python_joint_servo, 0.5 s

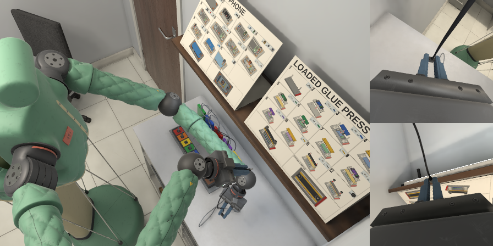R joints 120 63 -112 126 48 -57 -107, 787 -279 647, 85 10 -52, -12 99 0, 8. L joints 59 1 -75 60 99 -81 -83, 749 -284 181, -50 -46 -74, -71 71 3, 15. Torso joints 915. Base. Camera 577 -700 1625, 3 54 -84, 100 -9 -3
right.servo_j([2.090, 1.093, -1.961, 2.205, 0.835, -1.002, -1.865])
right.gripper.move(0.008)
left.servo_j([1.032, 0.015, -1.302, 1.051, 1.721, -1.408, -1.452])
left.gripper.move(0.015)
torso.move(0.915)
base.move(0.000, 0.000, 0.000)

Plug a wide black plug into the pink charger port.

right.servo_j([1.993, 0.835, -1.952, 2.195, 0.971, -1.239, -1.511])
right.gripper.move(0.000)
left.servo_j([1.068, 0.283, -1.445, 1.614, 1.372, -1.202, -0.425])
left.gripper.move(0.000)
torso.move(0.917)
base.move(0.000, 0.000, -0.001)
